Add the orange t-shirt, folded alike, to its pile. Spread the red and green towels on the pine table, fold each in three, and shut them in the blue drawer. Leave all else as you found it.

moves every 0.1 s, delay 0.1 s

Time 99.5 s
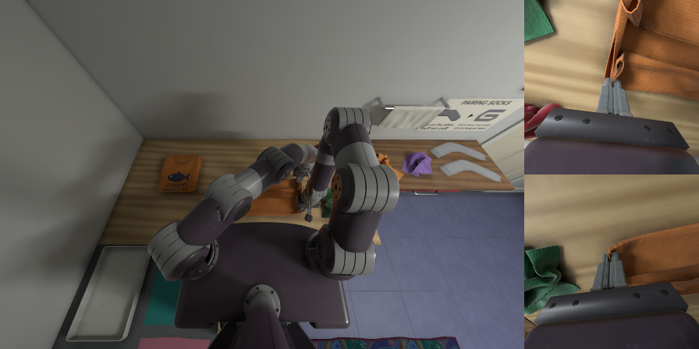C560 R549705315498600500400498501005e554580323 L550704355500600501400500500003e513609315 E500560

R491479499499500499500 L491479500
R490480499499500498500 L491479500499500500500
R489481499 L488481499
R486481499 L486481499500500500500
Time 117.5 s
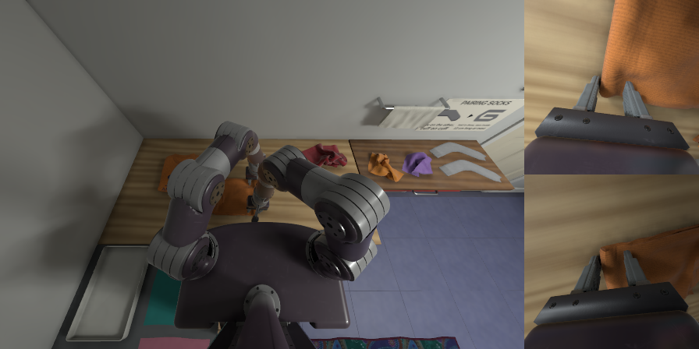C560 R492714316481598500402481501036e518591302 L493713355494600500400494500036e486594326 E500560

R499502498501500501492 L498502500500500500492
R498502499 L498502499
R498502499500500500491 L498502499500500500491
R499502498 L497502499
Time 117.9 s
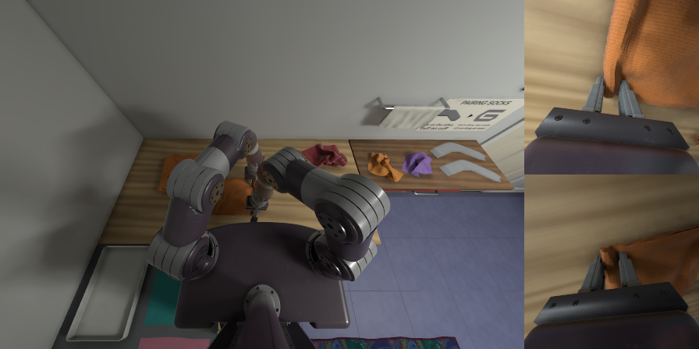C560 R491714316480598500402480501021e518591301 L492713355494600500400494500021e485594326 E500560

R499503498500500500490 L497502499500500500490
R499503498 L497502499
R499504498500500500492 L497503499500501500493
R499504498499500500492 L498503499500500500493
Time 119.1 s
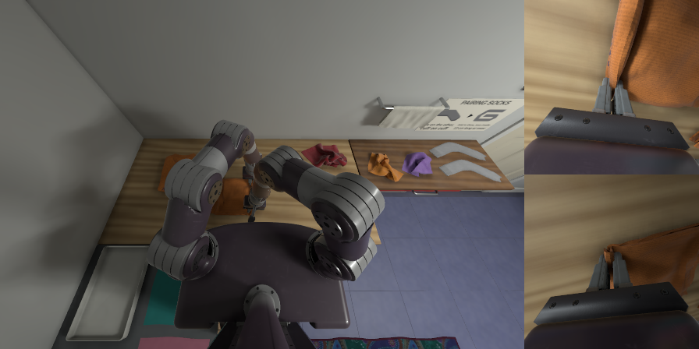C560 R488714316480598500402480501012e515591302 L489713355495600500400495500009e483594327 E500560

R492485498500499497500 L492485500500499497500
R492483498500499497500 L491482500500499497500
R493481498500499497500 L491481500500499497500
R494480498499499497500 L491480500500499497500
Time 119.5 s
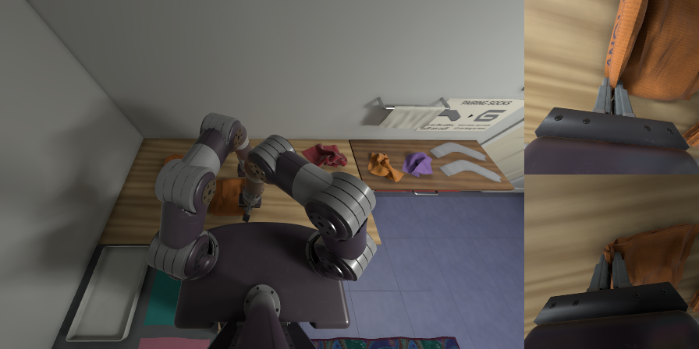C560 R485706316485599500401485499011e510583303 L486706355500600500400500499009e479587326 E500560

R494479498499498498500 L489478501500498498500
R493478499500496498500 L486477502500496498500
R492477499500495498500 L486476502500495498500
R493479499500495499500 L486475503500495499500
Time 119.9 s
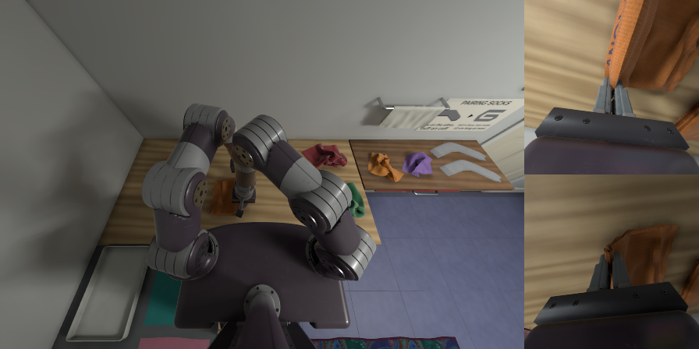C560 R480695317489599499401489495011e503572305 L480695356504600501400504494009e473578324 E500560

R493477501501495499500 L485473504500495499500
R492473504501495499500 L484471504500495498500
R493472506500495499500 L484472505500495498500
R496473506500495499500 L485473506500495498500
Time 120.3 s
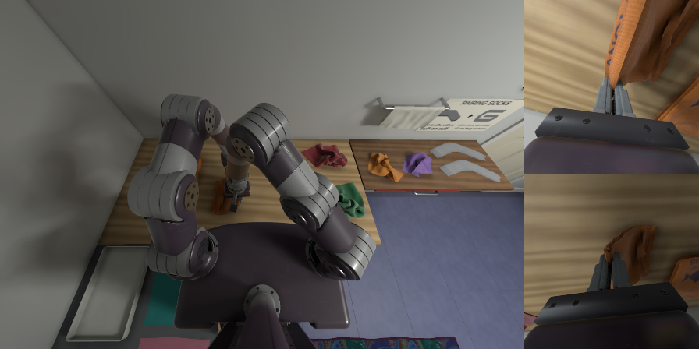C560 R475683319490600499401490487011e504563302 L472683358508600501401508487009e466569320 E500560

R499475508501494498500 L486474507500493498500
R502477510501491495500 L488476508501491497500
R504478512502490494500 L490477510502491497500
R504477515503490494500 L490477512502490497500
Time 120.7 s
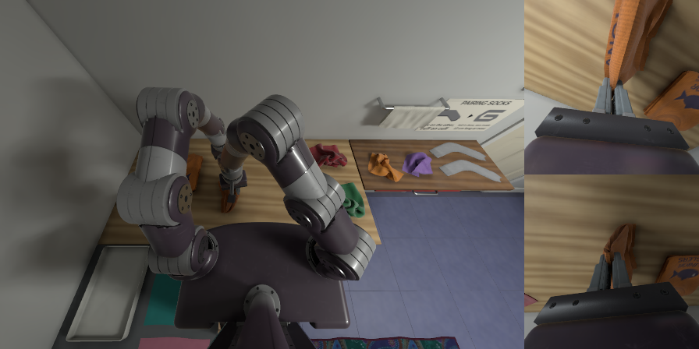C560 R474672323495600499403495476011e508556299 L466672362512599503404512476009e460562315 E500560

R505477517502490494500 L490478513501490497500
R505478518502490494500 L491478515501490496500
R505480520502490494500 L492479515501490496500
R506482521502490494500 L492481515502490497500
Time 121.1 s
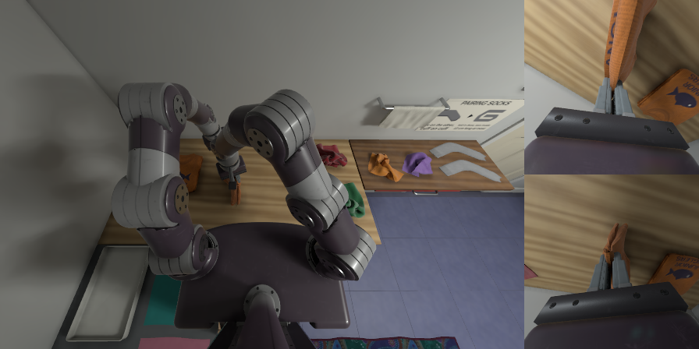C560 R476662331504600503408505462011e511553297 L461661368517598507409518462009e456558313 E500560

R506484521503490495500 L493484516502490497500
R505487520503490495500 L494486516502490496500
R505489520503491494500 L494488515502490496500
R505490521504491494500 L494490515503491497500
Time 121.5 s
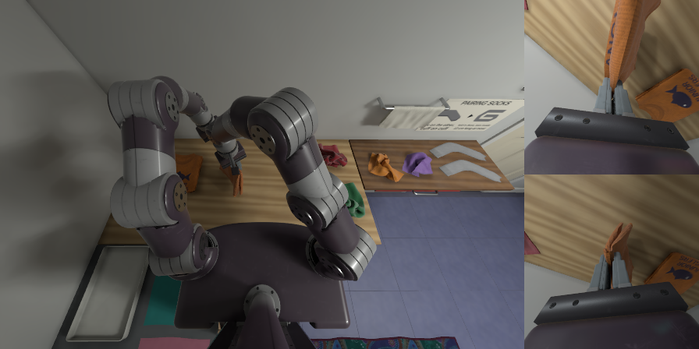C560 R477655341511599507415513449011e513553299 L458654375521597513417524450009e453556312 E500560

R505491522505491495500 L494491516504491497500
R506491522505492496500 L495491515504491497500
R506492522505492496500 L496491515503491497500
R505492522505491495500 L496491516503491497500
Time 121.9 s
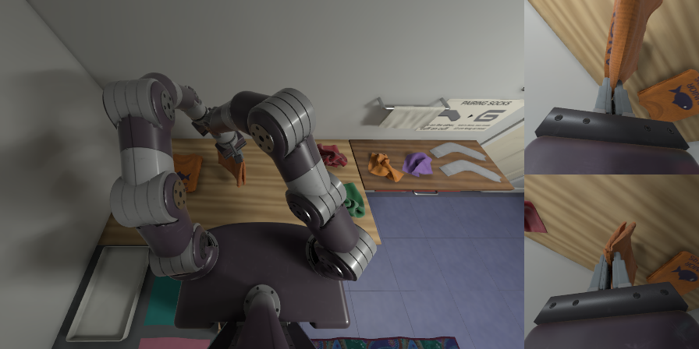C560 R479650352517597515424523439011e513555301 L455650382523595520426531440009e451556313 E500560

R505492524506491495500 L495492517504491497500
R505493524506492495500 L495493516504492497500
R505494525505491496500 L496493517504491497500
R506495525505491496500 L496494517504491497500
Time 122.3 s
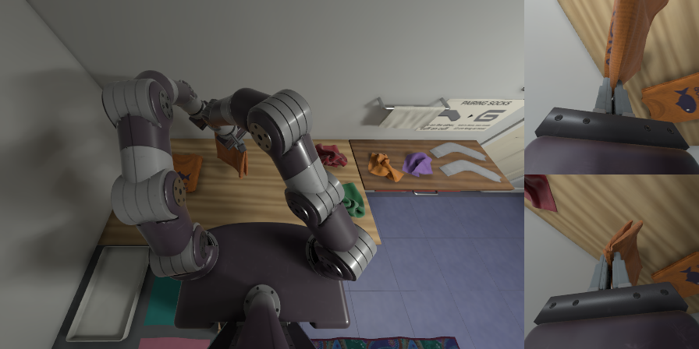C560 R481646363522594525434533432011e512557303 L452646390525593528436538433008e450557314 E500560

R507497525505491495500 L497495517504491497500
R507497525505491495500 L498496517504491498500
R506497527506491495500 L498496518504491497500
R505498527506492496500 L498498518503492497500
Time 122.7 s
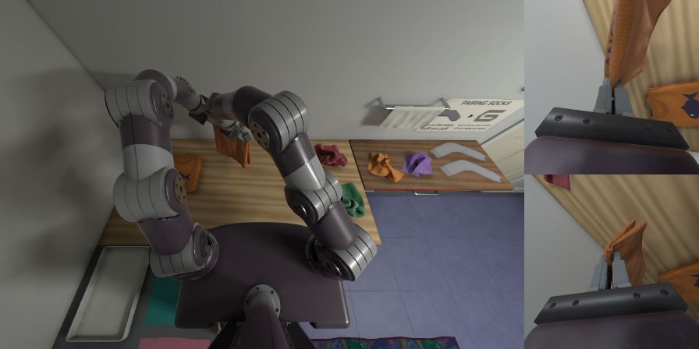C560 R483644375524591534447542426011e512560307 L451644398525590536448544427008e449559316 E500560

R504499519504494497500 L499499512502494498500
R503500507 L500500504
L501499500
hold
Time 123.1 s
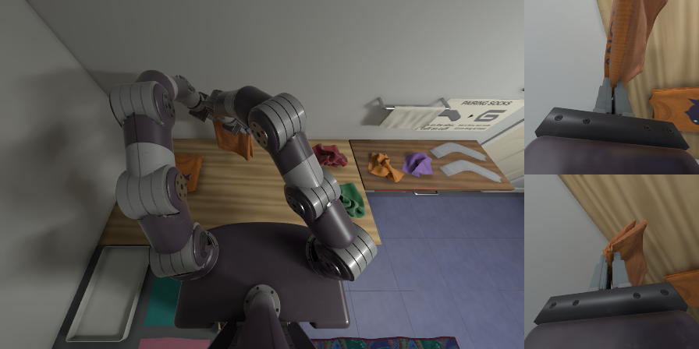C560 R483644382525588540454547425011e512563309 L450644402525588540454547424008e448561317 E500560

hold
hold
hold
hold
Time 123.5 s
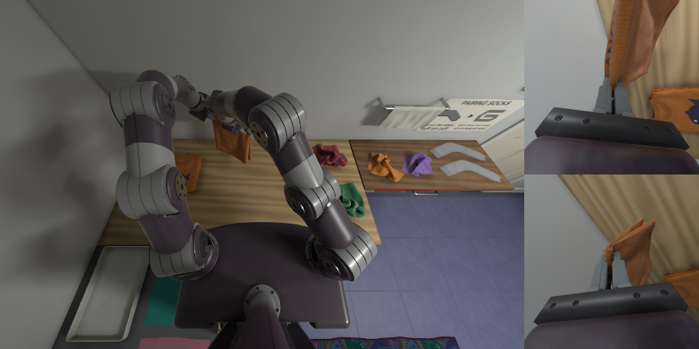C560 R483644382524588540454547425011e512563309 L450644403525588540454547425008e448561318 E500560

hold
hold
hold
hold
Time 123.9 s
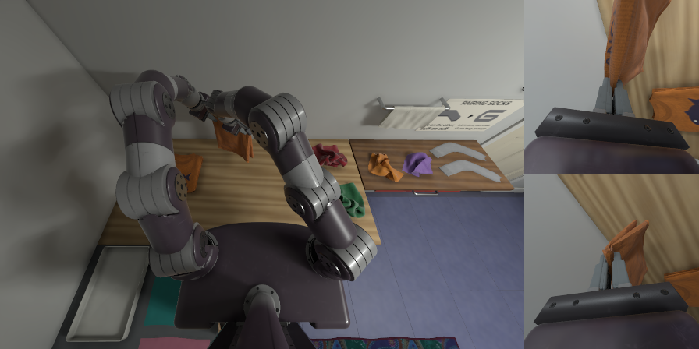C560 R483644382524588540454547425011e512563309 L450644403525588540454547425008e448561318 E500560

hold
hold
hold
hold
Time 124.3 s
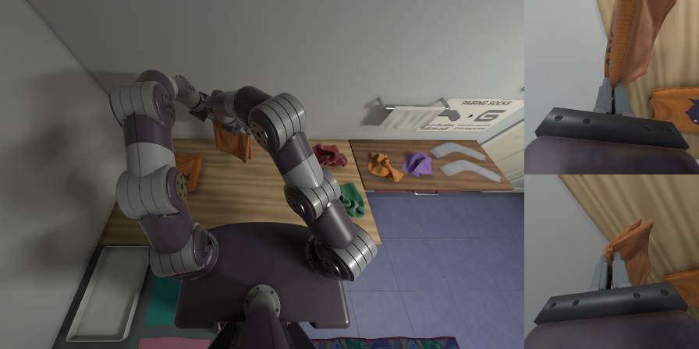C560 R483644382524588540454547425011e512563309 L450644403525588540454547425008e448561318 E500560

hold
hold
hold
hold
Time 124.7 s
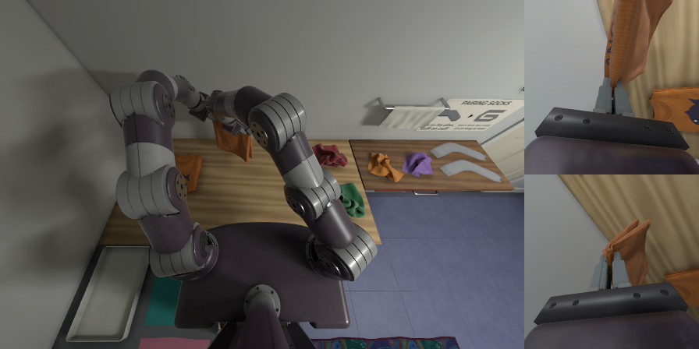C560 R483644382524588540454547425011e512563309 L450644403525588540454547425008e448561318 E500560

hold
hold
B500500501
B502500507
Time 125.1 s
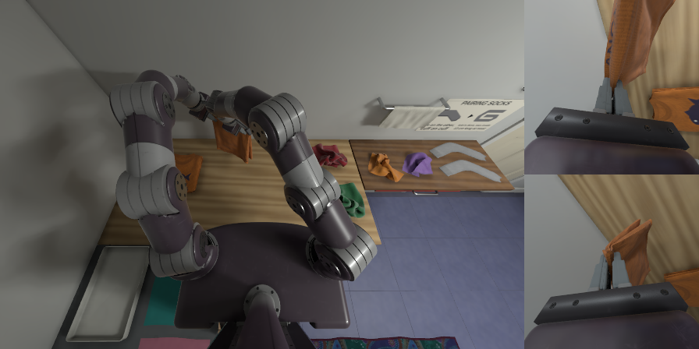C560 R483644382524588540454547425011e512563309 L450644403525588540454547425008e448561318 E500560

B505500520
B508500534
B511500546
B514500556
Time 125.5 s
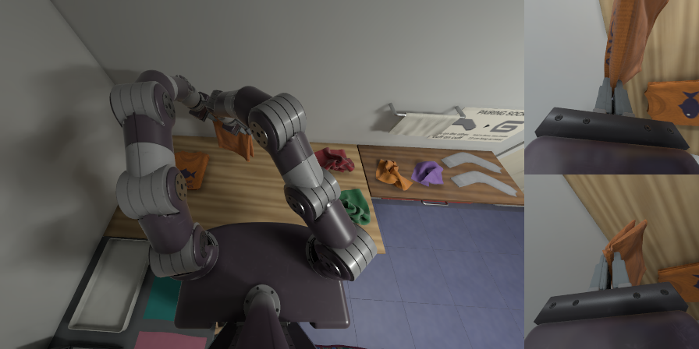C560 R483644382524588540454547425011e513563309 L450644403525588540454547425008e449561319 E500560

B516500564
B517500569
B517499573
B517499573
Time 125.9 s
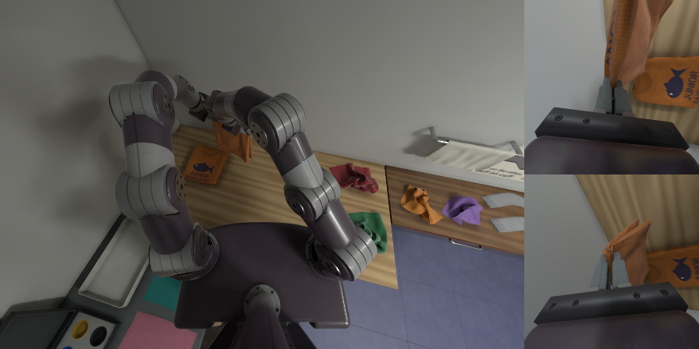C560 R482644381524588540453547425011e512563306 L449644402525588540454547424008e448561316 E500560

B516499568
B515500561
B512501552
B510501540
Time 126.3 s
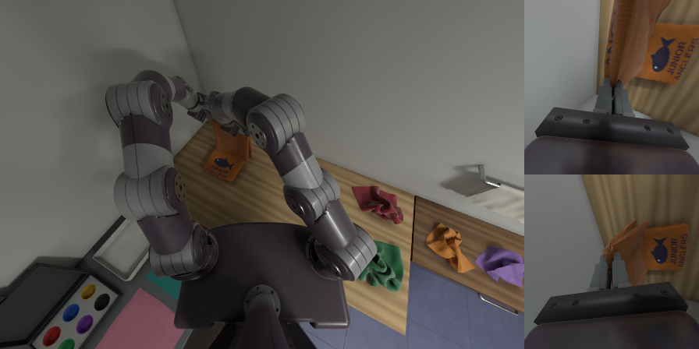C560 R481644380525588540454547425010e511563306 L448644401525588540454547425008e447560316 E500560

B507500527
B504500513
hold
hold
